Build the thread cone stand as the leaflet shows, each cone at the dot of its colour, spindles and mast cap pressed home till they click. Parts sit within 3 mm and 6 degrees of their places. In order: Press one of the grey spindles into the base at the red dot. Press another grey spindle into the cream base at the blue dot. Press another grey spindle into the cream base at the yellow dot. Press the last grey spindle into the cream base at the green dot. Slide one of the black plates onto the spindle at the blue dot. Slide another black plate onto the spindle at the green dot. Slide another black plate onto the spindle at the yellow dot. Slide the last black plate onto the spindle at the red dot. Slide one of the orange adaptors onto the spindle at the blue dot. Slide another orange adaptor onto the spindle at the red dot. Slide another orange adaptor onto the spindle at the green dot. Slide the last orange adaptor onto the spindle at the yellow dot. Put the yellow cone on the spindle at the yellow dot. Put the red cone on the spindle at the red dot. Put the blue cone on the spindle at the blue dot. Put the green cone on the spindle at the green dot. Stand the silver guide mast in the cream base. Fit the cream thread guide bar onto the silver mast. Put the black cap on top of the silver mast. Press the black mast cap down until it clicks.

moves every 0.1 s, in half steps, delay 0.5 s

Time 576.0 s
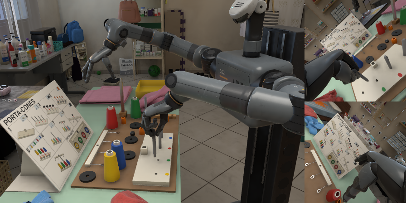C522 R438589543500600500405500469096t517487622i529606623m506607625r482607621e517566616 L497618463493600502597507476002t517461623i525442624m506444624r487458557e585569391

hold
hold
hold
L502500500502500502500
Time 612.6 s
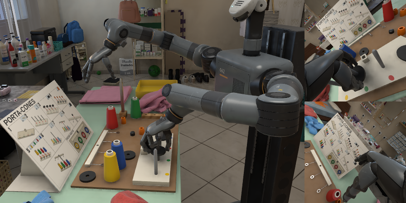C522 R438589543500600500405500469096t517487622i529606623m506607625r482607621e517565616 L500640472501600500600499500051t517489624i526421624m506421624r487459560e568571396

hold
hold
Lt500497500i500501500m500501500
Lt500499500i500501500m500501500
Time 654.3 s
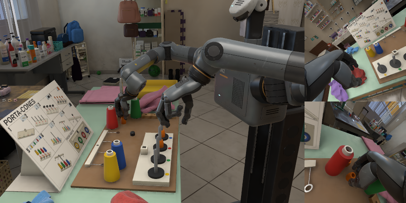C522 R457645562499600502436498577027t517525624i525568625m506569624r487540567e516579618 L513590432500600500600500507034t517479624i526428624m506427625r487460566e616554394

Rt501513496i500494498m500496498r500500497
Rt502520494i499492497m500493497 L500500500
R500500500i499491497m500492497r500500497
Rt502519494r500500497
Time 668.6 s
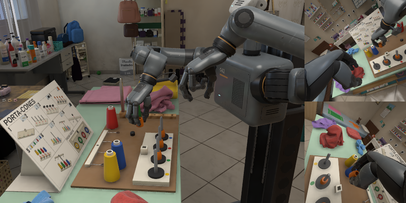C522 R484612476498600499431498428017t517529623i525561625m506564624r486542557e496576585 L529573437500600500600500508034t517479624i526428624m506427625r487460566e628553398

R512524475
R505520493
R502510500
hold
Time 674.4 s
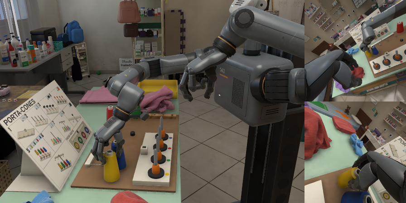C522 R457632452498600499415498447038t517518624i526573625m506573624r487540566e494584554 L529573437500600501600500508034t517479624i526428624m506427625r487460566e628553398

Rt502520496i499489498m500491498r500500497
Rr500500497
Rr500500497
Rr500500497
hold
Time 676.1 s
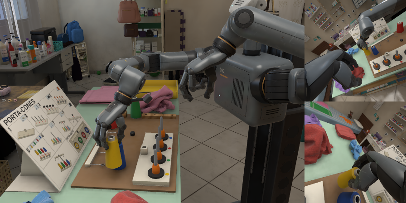C522 R461616452498600498420498440035t517520623i526572625m506571624r487542556e493578556 L529573437500600501600500507034t517479624i526428624m506427625r487460566e628553398

R579470498500480498500
R563480497500486500500
R541500498500490500500
R518514501
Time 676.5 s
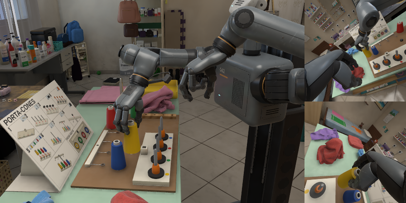C522 R479603451498600498436497423035t517520623i526572625m506571624r487542556e493573558 L529573437500600501600500507034t517479624i526428624m506427625r487460566e628553398

R504518501
R498510500500500498500
R500504500
hold
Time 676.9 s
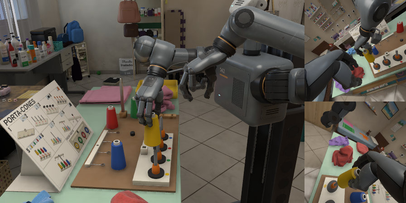C522 R496597450498600498449497414035t517520623i526572625m506571624r487542556e493571558 L529573437500600501600500507034t517479624i526428624m506427625r487460566e628553398

hold
hold
hold
R500502500
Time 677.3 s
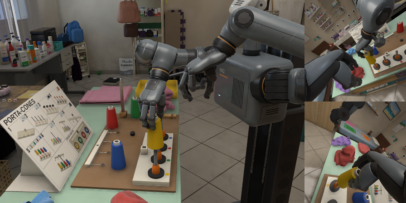C522 R496600450499600498449498414035t517520623i526572625m506571624r487542556e493572558 L529573437500600501600500507034t517479624i526428624m506427625r487460566e628553398

R502508500502500502500
R502514500
R502518500
R500528500
R500538500
R500548502
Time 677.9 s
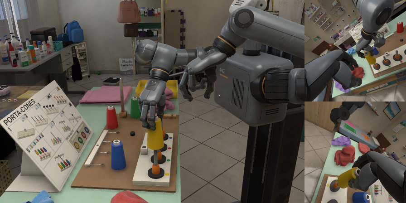C522 R496600450499600498449498414035t517520623i526572625m506571624r487542556e493573558 L529573437500600501600500507034t517479624i526428624m506427625r487460566e628553398

R500558502
R500562500
R502560500
R502546500
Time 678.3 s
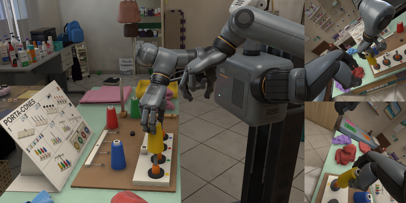C522 R496605450498600499449498414035t517520623i526572625m506571624r487542556e493574558 L529573437500600501600500507034t517479624i526428624m506427625r487460566e628553398

R500534500
R500518500
R500510500
hold
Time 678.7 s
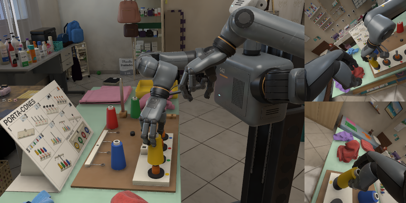C522 R496617450498600499449498414035t517520623i526572625m506571624r487542556e493579559 L529573437500600501600500507034t517479624i526428624m506427625r487460566e628553398

hold
Rt501515497i499491498m500493498r500501500
Rt500505499i500497499m500498499r500501500
Rt500499500i500501500m500501500r500499500
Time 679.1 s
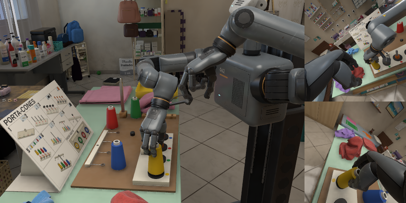C522 R496625450498600499449498414035t517520623i526572625m506571624r487542556e493583560 L529573437500600501600500507034t517479624i526428624m506427625r487460566e628553398

Rt500499500i500501500m500501500r500499500
Rt500499500i500502500m500502500
R500494500t500498500i500502500m500502500
R500474500t500495500i501507500m500506500r500500502
R499450504500502500500t500491500i501510500m500510500r500499505
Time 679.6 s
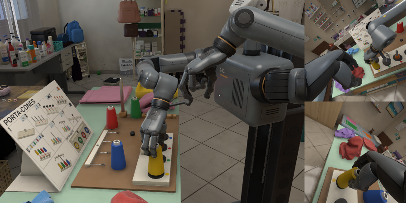C522 R496626450498600499449498414036t517519623i526572625m506572624r486543556e493583560 L529573437500600501600500507034t517479624i526428624m506427625r487460566e628553398

R491432519500506500500t500494500i501508500r500499507
R480424537500510500500i500503500r500499506
R468444564500514500500r500499505
R457470584500516500500
R451492596500518498500r500500502
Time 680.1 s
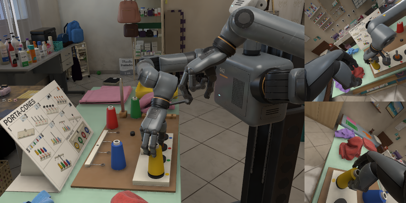C522 R496623450498600499449498414043t516516623i526576625m506575625r487542557e493582560 L529573437500600501600500507034t517479624i526428624m506427625r487460566e628553398

R450504600500520498500
R449510597500522500500
R449510595500522500500
R451510596502522500500
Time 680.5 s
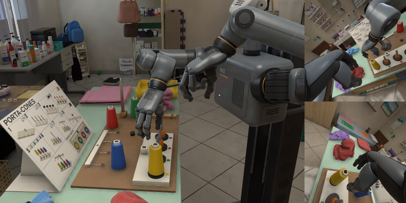C522 R491609461498600499442498419057t516510623i527583625m506584625r487540565e493575571 L529573437500600501600500507034t517479624i526428624m506427625r487460566e628553398

R451512598502524498500
R451512598500524498500
R449510597500524500500
R451510598502522500500
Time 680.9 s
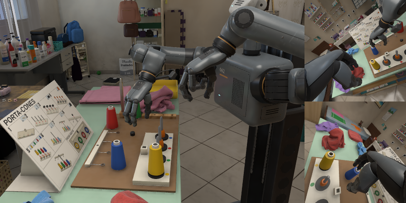C522 R480609482498600498430497429057t516510623i527583625m506584625r487540566e498574592 L529573437500600501600500507034t517479624i526428624m506427625r487460566e628553398

R449510597500522500500
R449510597500522500500
R451512598500520500500
R451512598500520500500
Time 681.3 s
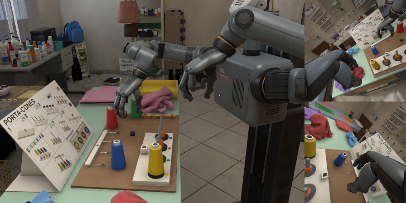C522 R470612501498600499420498440057t516510623i527583625m506584625r487540566e505573604 L529573437500600501600500507034t517479624i526428624m506427625r487460566e628553398

R451512596500518500500
R452514590502516500500
R457518581502512500500
R472524552500508500500
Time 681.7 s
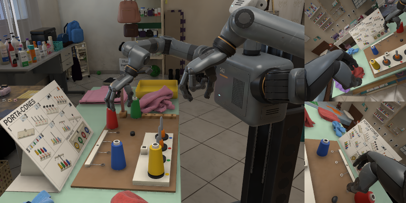C522 R460614523498600499411497455057t516510623i527583625m506584625r487540566e516570617 L529573437500600501600500507034t517479624i526428624m506427625r487460566e628553398

R486530526
R497522510500502500500
R500510502
hold
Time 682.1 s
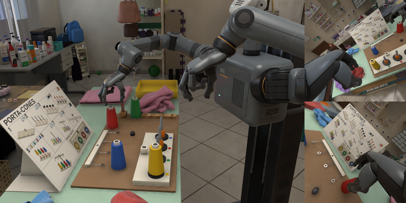C522 R448617546498600500405497468057t516510623i527583625m506584625r487540566e527566625 L529573437500600501600500507034t517479624i526428624m506427625r487460566e628553398

hold
hold
R500512500t500505500i500496500m500495500
R500526500
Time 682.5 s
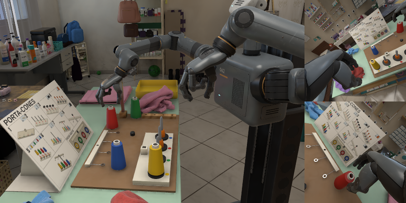C522 R445622551498600499404498471057t516510623i527583625m506584625r487540566e528566625 L529573437500600501600500507034t517479624i526428624m506427625r487460566e628553398

R500536498t500505500i500495500m500495500
R500538498t500504500i500495500m500495500
R500534500t500504500i499495500m500495500
R502526502t500504500i499494500m500495500
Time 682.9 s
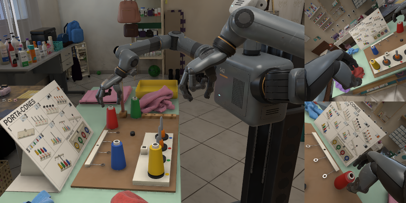C522 R445622551497600499404497471057t516510623i527583625m506584625r487540566e528566625 L529573437500600501600500507034t517479624i526428624m506427625r487460566e628553398

R502514500t500504500i499494500m500495500
Rt500504500i500497500m500495500
Ri500498499m500499499
Rt501512498i500495498m500496498r500500498
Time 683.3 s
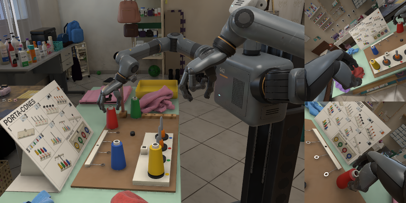C522 R445631551498600499404498471042t516517624i526576625m506576625r487540566e527569625 L529573437500600501600500507034t517479624i526428624m506427625r487460566e628553398

Rt502519496i499491498m500493497r500500497
Rt502519496i499490498m500492498r500500497
Rt502519496i499489498m500490498r500500497
Rr500500497
Ri499489498r500500497
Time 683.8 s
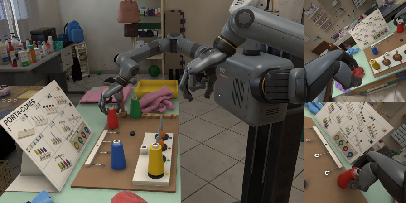C522 R445632551498600500404497471038t516518624i526572625m506572624r487540566e527569625 L529573437500600501600500507034t517479624i526428624m506427625r487460566e628553398

Rr500500497
hold
Rr500501498
R500498498
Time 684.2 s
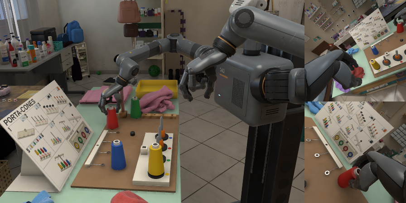C522 R445632551498600500404498471035t516520623i526572624m506572624r487540562e527569625 L529573437500600501600500507034t517479624i526428624m506427625r487460566e628553398

R512484488500496500500
R527466472500492500500t503520496r500501498
R546454452500486500500
R562452437500480500500
R569452430500474500500
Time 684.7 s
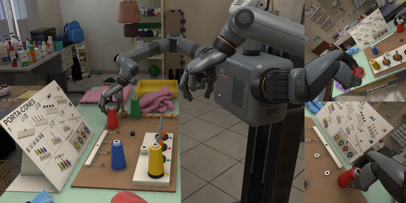C522 R445632551498600500404497471035t516520623i526572625m506571624r487541558e527569625 L529573437500600501600500507034t517479624i526428624m506427625r487460566e628553398

R572456428500472498500
R572456426500470500500
R572456428500468500500
R572456428500468498500
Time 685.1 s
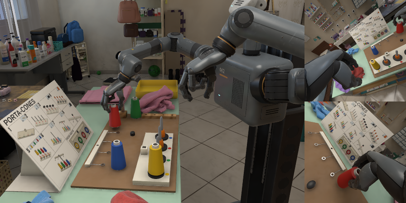C522 R452625543497600499407497463035t517520624i526572625m506571625r487542556e527567625 L529573437500600500600500507034t517479624i526428624m506427625r487460566e628553398

R572456428500468498500
R570456428498470500500e462502468
R570456426498470500500
R570456428500472500500
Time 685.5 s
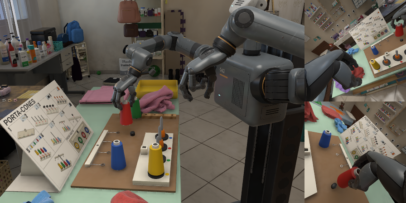C522 R466617529497600499415497447035t517520624i526572625m506571625r487542556e526567624 L529573437500600500600500507034t517479624i526428624m506427625r487460566e628553398

R569458430500474498500
R565466435500480498500
R553478447498486500500
R533496467498490500500
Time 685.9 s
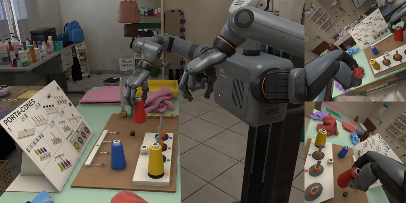C522 R482607513498600499430498428035t517520624i526572625m506571625r487542556e518568618 L529573437500600500600500508034t517479624i526428624m506427625r487460566e628553398

R517514484
R507516495
R502510500
hold
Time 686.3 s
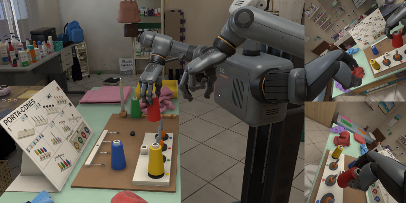C522 R496599498499600499445498416035t517520624i526572625m506571625r487542556e507569606 L529573437500600500600500508034t517479624i526428624m506427625r487460566e628553398

R500500500
hold
hold
hold
